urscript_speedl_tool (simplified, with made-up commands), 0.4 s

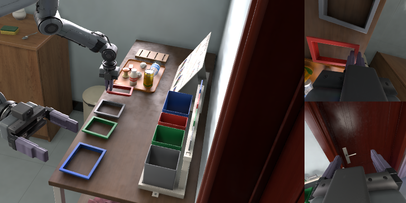R -162 510 528, 90 4 -43, -44 0 -90, 94. L -139 970 1409, 0 100 0, -99 -1 13, 10. Base. Camera 1797, 5 59 80, 100 -9 0

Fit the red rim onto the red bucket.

right: speedl(in_tool([0.000, 0.000, 0.000, 0.00, 0.00, 0.00]), a=5)
right: rq_move(0)
left: speedl(in_tool([0.025, -0.016, -0.025, 0.00, 0.00, 0.00]), a=5)
left: rq_move(254)
set_base([0.000, 0.000, 0.000])
